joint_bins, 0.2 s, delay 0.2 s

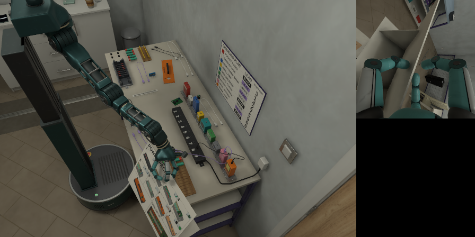R joints 62 55 35 5 -53 82, 338 -662 241, -28 -74 -61, -84 -11 52, 28, tips 0 -23 137, 19 11 136, -19 11 136. Torso joints 824. Base. Camera 193 -1159 1298, 24 59 -77, 93 -36 1

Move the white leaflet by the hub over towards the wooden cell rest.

127 127 136 127 121 130 49 128 128 128 128 128 128 128 128 128 128 128 128 128
